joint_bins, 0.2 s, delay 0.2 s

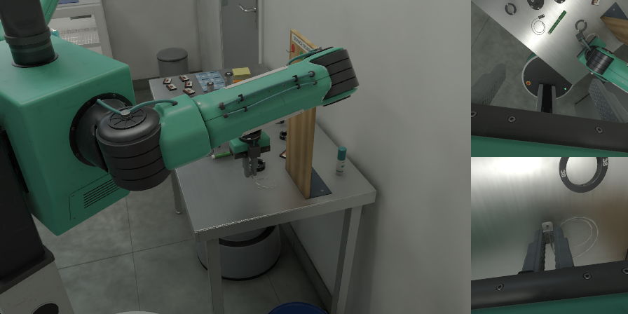R joints 96 20 -126 99 -89 56 13, 546 -86 41, 0 -1 -100, 89 -46 0, 12. L joints 128 23 -104 81 -56 98 -124, 594 96 514, 0 0 -100, 0 -100 0, 110. Torso joints 674. Camera -253 -788 821, 60 57 -56, 67 -74 -3

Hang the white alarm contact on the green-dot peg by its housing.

146 138 132 141 136 128 160 0 128 128 128 128 128 128 128 255 127
